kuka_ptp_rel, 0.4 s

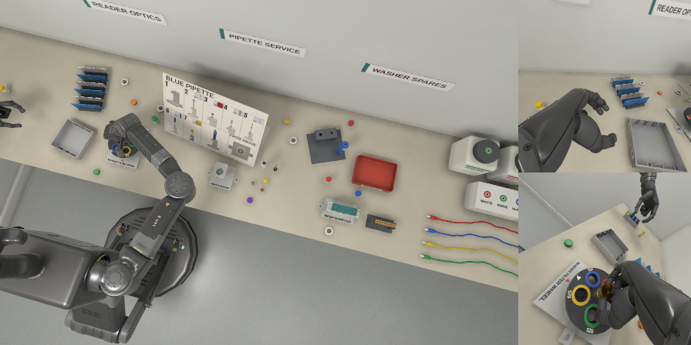R joints 85 17 -87 77 106 -60 -44, 487 54 69, 0 -1 -100, -13 99 -1, 13, tips 17 27 107, 17 67 108, 6 43 74, -10 40 66, -21 39 60. L joints 83 94 -89 97 129 -36 5, 458 441 143, 14 -66 -74, -98 -20 -1, 46, tips 15 -16 124, 23 -77 125, 6 -77 125, -10 -40 66, -21 -39 59. Torso joints 255. Base. Camera 274 -586 1357, 18 4 -98, 26 -97 0

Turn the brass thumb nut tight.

R: PTP_REL {A1 4.86, A2 3.23, A3 -7.84, A4 14.49, A5 -29.38, A6 8.15, A7 56.55}
R: GRIP(0.0)
R: SET_thumb({thumb_x 2.1, thumb_y 14.1, thumb_z -5.5})
R: SET_index({index_x 3.1, index_y -12.6, index_z -5.8})
R: SET_middle({middle_x 0.0, middle_y -0.1, middle_z -5.0})
R: SET_ring({ring_x 0.0, ring_y -0.1, ring_z -3.5})
R: SET_little({little_x 1.1, little_y 0.8, little_z -5.0})
L: PTP_REL {A1 -0.03, A2 -0.01, A3 -0.02, A4 0.08, A5 -0.09, A6 0.08, A7 0.08}
L: GRIP(45.6)
